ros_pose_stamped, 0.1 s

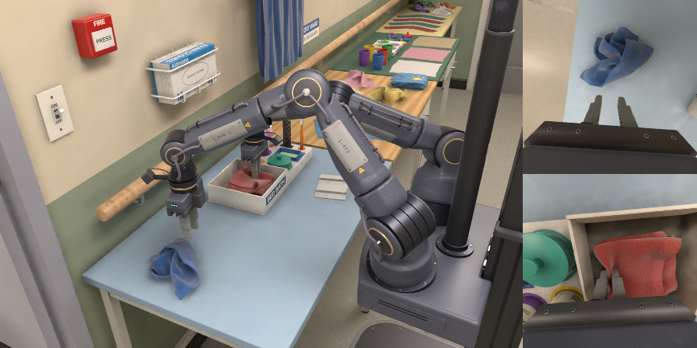R 632 -103 52, 0 0 -100, -11 99 0, 8. L 532 342 151, -1 0 -100, 27 -96 0, 28. Base. Camera -128 1002 830, 48 -72 -50, -84 -53 -4
right_pose: {position: {x: 0.6321, y: -0.1028, z: 0.0519}, orientation: {x: -0.055, y: 0.999, z: 0.002, w: 0.000}}
right_gripper: {position: 0.0076}
left_pose: {position: {x: 0.5321, y: 0.3417, z: 0.1513}, orientation: {x: 0.991, y: 0.134, z: -0.003, w: 0.001}}
left_gripper: {position: 0.0282}
base: {forward: 0.0000, left: 0.0000, turn_left: 0.000}

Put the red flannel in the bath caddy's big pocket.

right_pose: {position: {x: 0.6324, y: -0.1043, z: 0.0501}, orientation: {x: -0.055, y: 0.998, z: -0.001, w: 0.000}}
right_gripper: {position: 0.0046}
left_pose: {position: {x: 0.5321, y: 0.3418, z: 0.1513}, orientation: {x: 0.991, y: 0.134, z: -0.003, w: 0.001}}
